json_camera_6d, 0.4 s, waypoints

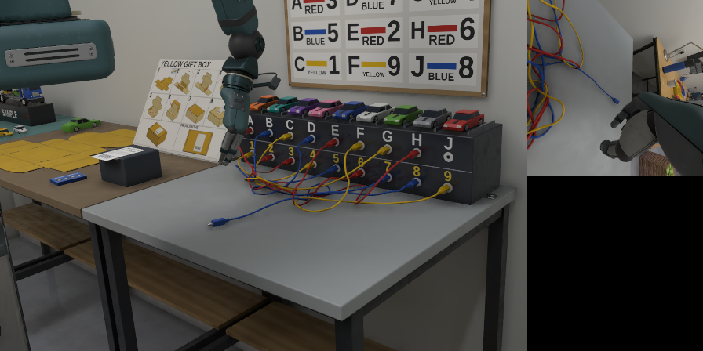R -79 -45 1223, -31 81 50, 5 54 -84, 15, tips 15 25 124, 16 69 125, 7 43 74. Base. Camera 407, -7 -96 -28
{"arm": {"position": [-0.079, -0.045, 1.223], "rotation": [0.951, 0.232, 0.206, 0.051, 0.538, -0.841], "gripper": 0.015, "thumb": [0.015, 0.025, 0.124], "index": [0.016, 0.069, 0.125], "middle": [0.007, 0.043, 0.074]}, "base": [0.000, 0.000, 0.000]}

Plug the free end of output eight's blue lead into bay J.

{"arm": {"position": [-0.084, 0.013, 1.136], "rotation": [0.853, 0.514, 0.092, -0.108, 0.347, -0.931], "gripper": 0.015, "thumb": [0.015, 0.026, 0.124], "index": [0.015, 0.068, 0.125], "middle": [0.007, 0.043, 0.074]}, "base": [0.000, 0.000, 0.000]}
